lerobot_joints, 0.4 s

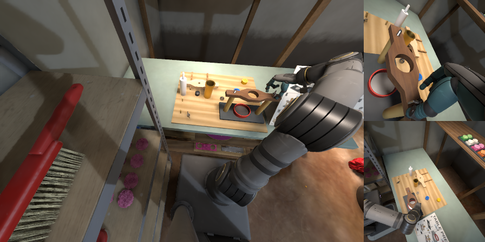R joints 27 17 -15 86 42 75 -89, 456 -190 981, 0 0 -100, 80 60 0, 30, tips 13 3 105, 13 54 105, 6 36 62. Torso joints 437. Base. Camera 7 167 1393, 51 6 -86, 12 -99 0
{"j1.pos": 27.3, "j2.pos": 16.5, "j3.pos": -14.9, "j4.pos": 85.9, "j5.pos": 42.1, "j6.pos": 74.6, "j7.pos": -88.9, "grip.pos": 37, "thumb_x.pos": 12.6, "thumb_y.pos": 2.9, "thumb_z.pos": 104.8, "index_x.pos": 13.0, "index_y.pos": 54.4, "index_z.pos": 105.4, "middle_x.pos": 5.7, "middle_y.pos": 36.4, "middle_z.pos": 62.2, "t1.pos": 436.7, "forward.pos": 0.0, "left.pos": 0.0, "turn_left.pos": 0.0}

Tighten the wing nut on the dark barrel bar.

{"j1.pos": 28.6, "j2.pos": 17.8, "j3.pos": -15.0, "j4.pos": 84.1, "j5.pos": 42.4, "j6.pos": 77.0, "j7.pos": -91.5, "grip.pos": 20, "thumb_x.pos": 12.8, "thumb_y.pos": 16.6, "thumb_z.pos": 104.4, "index_x.pos": 13.0, "index_y.pos": 51.4, "index_z.pos": 105.4, "middle_x.pos": 5.7, "middle_y.pos": 36.6, "middle_z.pos": 61.9, "t1.pos": 436.7, "forward.pos": -0.1, "left.pos": 0.1, "turn_left.pos": 0.0}
